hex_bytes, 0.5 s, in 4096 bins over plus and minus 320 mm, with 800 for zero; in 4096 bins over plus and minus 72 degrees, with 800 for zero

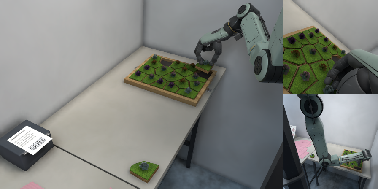R 305 582 1053, -1 100 0, -91 -1 40, 26, tips 19 33 149, 31 77 150, 8 77 150, -14 51 70. Base. Camera 671, 1 59 80, 100 -2 0

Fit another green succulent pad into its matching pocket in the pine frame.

7FC7F887A804800802E80800800800800800800800800800800800800800800800
